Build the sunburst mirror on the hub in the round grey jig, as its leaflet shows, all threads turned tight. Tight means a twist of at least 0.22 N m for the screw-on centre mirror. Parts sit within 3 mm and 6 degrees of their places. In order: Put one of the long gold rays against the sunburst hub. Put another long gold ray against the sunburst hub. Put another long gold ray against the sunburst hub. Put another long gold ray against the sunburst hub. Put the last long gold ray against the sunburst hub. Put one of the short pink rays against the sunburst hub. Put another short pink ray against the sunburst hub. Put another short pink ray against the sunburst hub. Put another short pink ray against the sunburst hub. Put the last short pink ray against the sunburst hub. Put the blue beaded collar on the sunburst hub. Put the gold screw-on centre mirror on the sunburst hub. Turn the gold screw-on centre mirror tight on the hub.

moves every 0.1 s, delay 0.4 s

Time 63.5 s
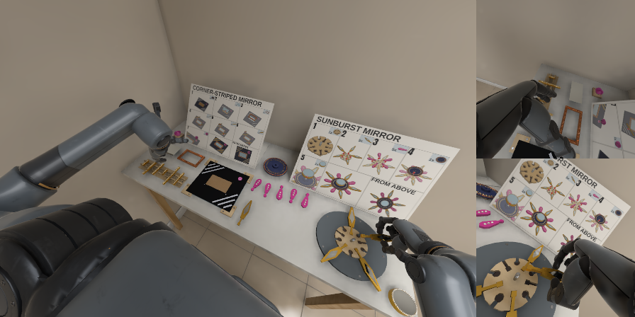C548 R611641291494599511541492591008t517528608i525561610m506545563r486543556e576617182 L434613369532570564589455506096t517513622i529394623m506393625r482393621e384574275

hold
hold
R500501499
R500503498
R500503498500501500500
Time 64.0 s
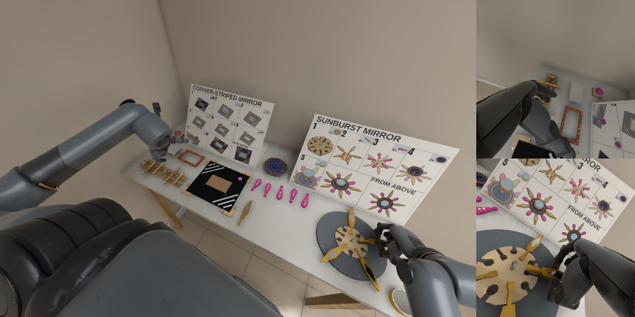C548 R613649291495599511543492590008t517528608i525561610m506545563r486543556e574618181 L434613369532570564589455506096t517513622i529394623m506393625r482393621e384574275

R500503499
R500503499
R501504499
R501504500
R500503500
R500503500
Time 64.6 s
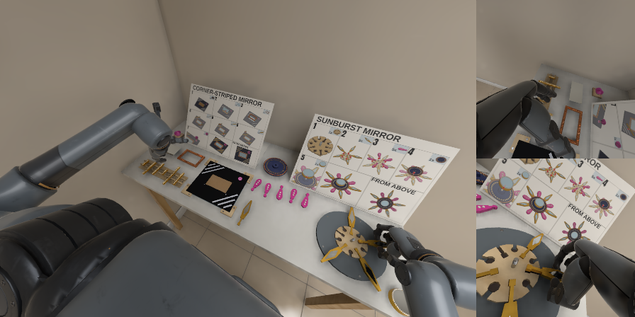C548 R613650290495599512544492589008t517528608i525561610m506545563r486543556e573618180 L434613369532570564589455506096t517513622i529394623m506393625r482393621e384574275

R500503500
R500503500
hold
hold
R500500500t502506497i499492496
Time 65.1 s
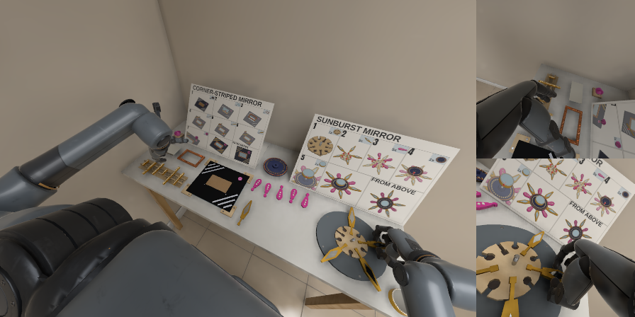C548 R613652290495599511544492589008t517528608i525561610m506545563r486543556e573618180 L434613369532570564589455506096t517513622i529394623m506393625r482393621e384574275

Rt501502499i500497499
R500499500t500499500i500501500
R500497500t500498500
R500488500t500497500i500502499
R499478500501500499500t500497500i500503500
R493468502501498498500t500493501i501509500m500499505r500499504
